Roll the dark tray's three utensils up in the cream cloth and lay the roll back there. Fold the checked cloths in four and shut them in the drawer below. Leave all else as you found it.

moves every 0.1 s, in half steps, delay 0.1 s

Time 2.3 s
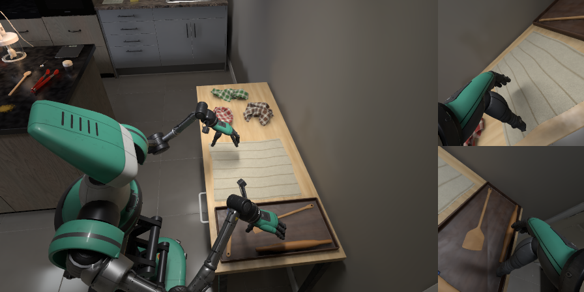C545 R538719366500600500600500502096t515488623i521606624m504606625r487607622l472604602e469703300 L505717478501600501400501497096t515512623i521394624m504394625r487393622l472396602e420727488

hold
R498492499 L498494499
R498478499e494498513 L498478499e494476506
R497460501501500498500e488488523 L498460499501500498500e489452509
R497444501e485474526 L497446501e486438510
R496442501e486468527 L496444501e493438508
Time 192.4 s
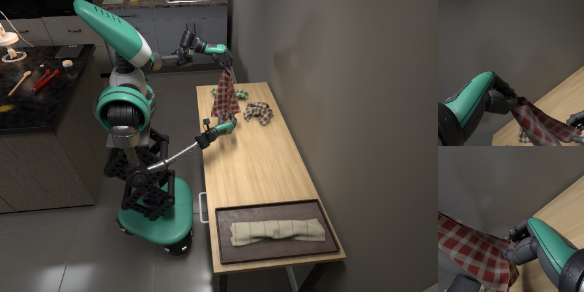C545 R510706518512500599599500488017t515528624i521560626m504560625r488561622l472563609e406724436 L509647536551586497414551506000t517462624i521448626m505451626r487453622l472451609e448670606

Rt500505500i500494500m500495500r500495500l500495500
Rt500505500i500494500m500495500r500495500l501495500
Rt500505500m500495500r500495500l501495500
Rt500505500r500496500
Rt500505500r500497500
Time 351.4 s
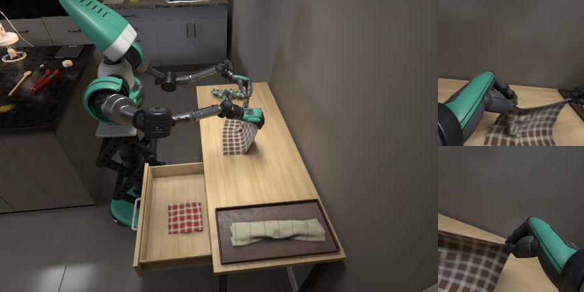C545 R544696493536589528593462500000t514540625i520551626m503547625r487547621l473549609e445639423 L538698554523553419403507477000t515461625i521451625m505451626r487453622l472451610e423704597

R528536503492502496500 L528532501508506498500e522480503
R528536503494502496500 L528532501510504497500e522476509
R526534503494502496500 L528532503510504497500e522476503
R520526503494500496500 L522524501506504498500
R512520501496500496500 L514518499504504498500
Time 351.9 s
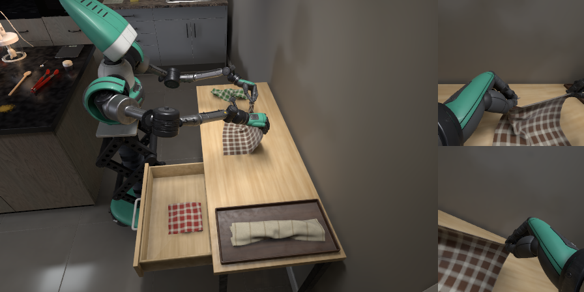C545 R552706494539589522591459502000t514540625i520551626m503547625r487547621l473549609e450644429 L546708555520559422402510483000t515461625i521451625m505451627r487453622l472451610e429698597

R506510500
hold
hold
hold
hold
L500500500
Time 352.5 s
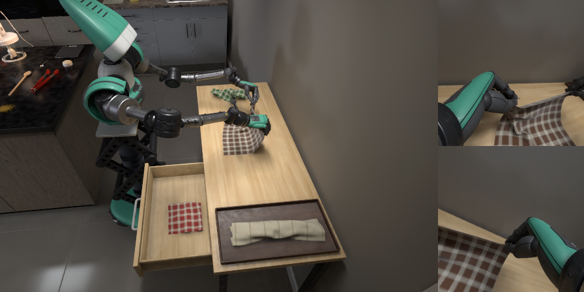C545 R554708494540589521591458502000t514540625i520551626m503547625r487547621l473549609e451646431 L547709555519560422402511484000t515461625i521451625m505451627r487453622l472451610e430696596

R498500498
hold
R500498498
hold
R500498500498500500500
hold
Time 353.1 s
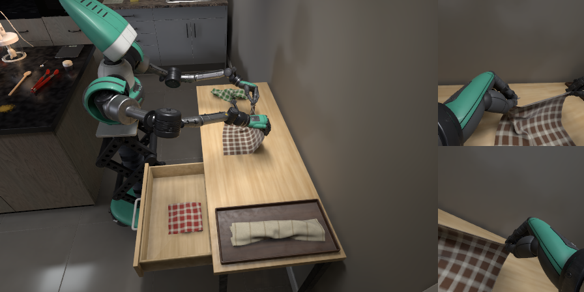C545 R554708494540589521591458502000t514540625i520551626m503547625r487547621l473549609e451646431 L547709555519560422402511484000t515461625i521451625m505451627r487453622l472451610e430696596

hold
hold
hold
R488502499500502498500 L498502498504506500500
R476504497498504496500 L494504498508512498500
R464506496494504494500e487506479 L490508495514520493500
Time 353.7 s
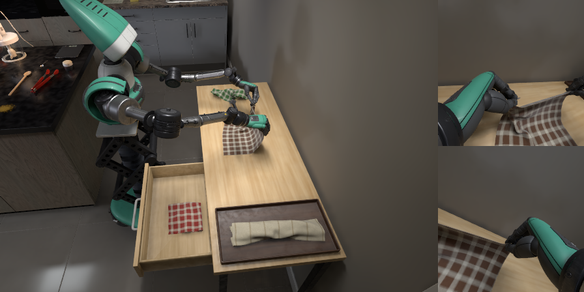C545 R552708494541589519591458502000t514540625i520551626m503547625r487547621l473549609e451646431 L547710555517561423402512487000t515461625i521451625m505451627r487453622l472451610e431696596

R456506496494506492500e485506477 L486512495516524493500
R454508496493506490500e483506475 L486510493518526493500
R456510496493506490500e485508479 L484510493518526493500
R458512496493506490500e487508483 L480512493516526491500
R460512498496504492500 L478510495515526487500
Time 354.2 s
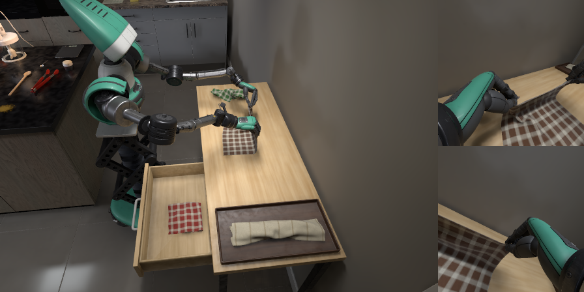C545 R543710492548587513587452500000t514540625i520551626m503547625r487547621l473549609e447649425 L543713553507570429402517508000t515461625i521451625m505451627r487453622l472451610e433693596

R462514496496504492500 L476510495515526487500
R464514496496502492500 L474512495513526487500
R464516496496502492500 L472510497513526485500
R466516498496504492500 L472512497513526485500
R468516498496504492500 L472510497513526485500
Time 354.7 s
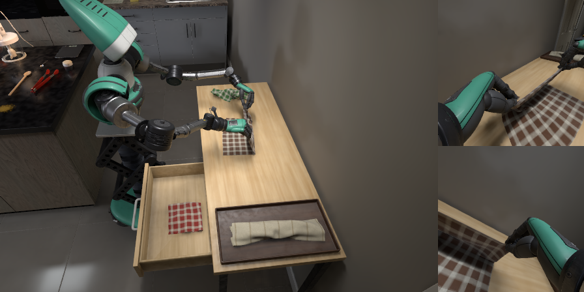C545 R532714491555583508583444500000t514540625i520551626m503547625r487547621l473549609e444652421 L536716552500580440410526535000t515461625i521451625m505451627r487453622l472451610e432693596

R470516498496504492500 L474512497513526485500
R470520496496504492500e500510500 L474514497511526483500
R472520497496504492500 L476516497509526484500
R474520497496504492500 L478518497509526484500
R474520497496504494500 L478516497509526482500
